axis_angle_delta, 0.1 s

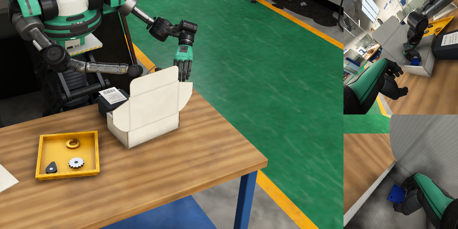R 670 49 880, 3 1 -100, 100 7 3, 30, tips 14 17 124, 15 78 125, 6 45 63, -10 43 56, -22 42 51. L 590 214 993, 18 -19 -97, -68 69 -26, 39, tips 15 -20 125, 21 -74 125, 4 -74 125, -13 -75 121, -28 -77 109. Base. Camera 1915 -792 1973, -66 49 -57, 58 81 2

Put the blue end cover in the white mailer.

right position: 0.1 -0.1 -1.2; rotation: 0.58 -0.63 -0.52 0.3; gripper: 1.4; thumb: 0.1 1.8 -0.3; index: 0.2 -1.8 -0.3; middle: 0.0 0.0 0.0; ring: 0.0 0.0 0.0; little: 0.1 0.0 0.0
left position: -0.1 0.0 0.0; gripper: 3.9; thumb: 0.0 -0.1 0.0; index: 0.0 0.0 0.0; middle: 0.0 0.0 0.0; little: 0.0 0.1 0.0
base: 0.0 0.0 0.0
